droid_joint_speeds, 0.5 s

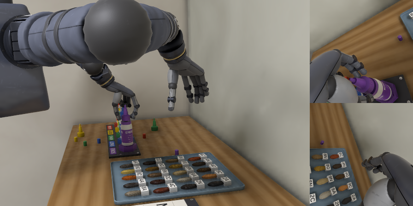R joints 90 94 -85 136 -105 60 -150, 406 -315 237, 0 0 -100, 96 30 0, 96, tips 15 -12 123, 21 106 124, 4 106 125, -13 107 122, -28 104 102. L joints 94 32 -111 126 43 -72 95, 451 48 138, 0 -1 -100, -98 22 0, 38, tips 16 -20 125, 24 -73 126, 7 -73 125, -10 -41 66, -22 -39 59. Torso joints 763. Base. Camera -173 -949 395, 60 78 -18, 79 -61 -5

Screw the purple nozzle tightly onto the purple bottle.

[0.01, 0.00, 0.00, 0.00, 0.00, 0.00, 0.00, 0.00, 0.000, 0.000, 0.000, 0.000, 0.000, 0.000, 0.000, 0.000, 0.000, 0.000, 0.000, 0.000, 0.000, 0.000, 0.000, -0.08, -0.50, 0.14, -0.36, 0.55, -0.96, 1.35, 0.60, 0.000, 0.000, 0.000, 0.000, 0.000, 0.000, 0.000, 0.000, 0.000, 0.000, 0.000, 0.000, 0.000, 0.000, 0.000, -0.001, 0.000, 0.000, 0.000]
